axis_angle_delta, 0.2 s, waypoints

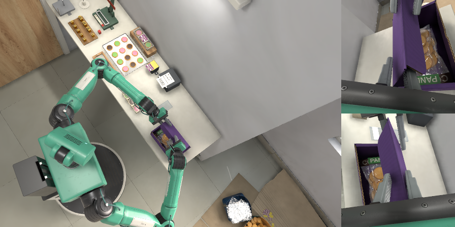R 590 -78 177, 31 66 -68, 86 10 49, 27. L 606 16 139, 43 -69 -58, -82 -4 -57, 20. Base. Camera 222 -253 1762, 25 19 -95, 89 -43 15

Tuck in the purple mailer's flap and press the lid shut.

right position: 0.0 0.0 -0.1; rotation: -0.69 0.71 0.14 0.2; gripper: 2.5
left position: -0.4 0.7 0.6; gripper: 2.0
base: 0.0 0.0 0.0
